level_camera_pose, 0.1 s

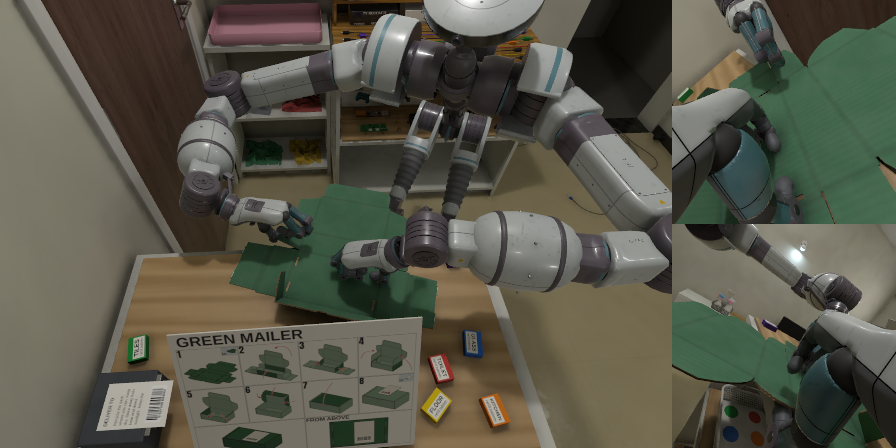R -95 786 558, 51 85 -12, 83 -52 -20, 27, tips 24 25 133, 25 91 135, 8 55 93. L 64 807 458, 0 100 1, 98 0 -20, 22, tips 24 -28 131, 26 -87 132, 8 -54 91. Base. Camera 818, 1 79 61, 100 -1 0
R476696389551585488583448480027t500500500i500500500m500500500 L516702364500600501598500480022t500500500i500500500m500500500 B500500500

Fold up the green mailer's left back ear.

R478692388551585488583448480027t500500499i500499500 L516704364501600501598500480026t500503502i499496503m500500499
